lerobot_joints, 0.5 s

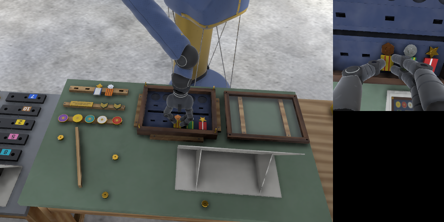R joints -21 115 -1 105 -61 16 64, 580 -708 46, -1 0 -100, 64 77 0, 12, tips 0 -19 177, 15 16 178, -15 16 178. Torso joints 631. Base. Camera 1185 -1227 1094, -51 38 -78, 59 81 1
{"j1.pos": -21.2, "j2.pos": 115.2, "j3.pos": -1.1, "j4.pos": 105.3, "j5.pos": -61.0, "j6.pos": 16.2, "j7.pos": 64.1, "grip.pos": 8, "thumb_x.pos": 0.0, "thumb_y.pos": -18.7, "thumb_z.pos": 176.8, "index_x.pos": 15.2, "index_y.pos": 15.9, "index_z.pos": 178.2, "middle_x.pos": -15.2, "middle_y.pos": 16.0, "middle_z.pos": 177.9, "t1.pos": 630.8, "forward.pos": 0.0, "left.pos": 0.0, "turn_left.pos": 0.0}

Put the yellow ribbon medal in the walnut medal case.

{"j1.pos": -22.9, "j2.pos": 114.8, "j3.pos": -0.6, "j4.pos": 104.9, "j5.pos": -60.1, "j6.pos": 15.6, "j7.pos": 64.0, "grip.pos": 0, "thumb_x.pos": 0.0, "thumb_y.pos": 6.2, "thumb_z.pos": 164.9, "index_x.pos": 15.2, "index_y.pos": -4.1, "index_z.pos": 169.4, "middle_x.pos": -15.2, "middle_y.pos": -1.9, "middle_z.pos": 170.1, "t1.pos": 630.2, "forward.pos": 0.0, "left.pos": 0.0, "turn_left.pos": 0.0}
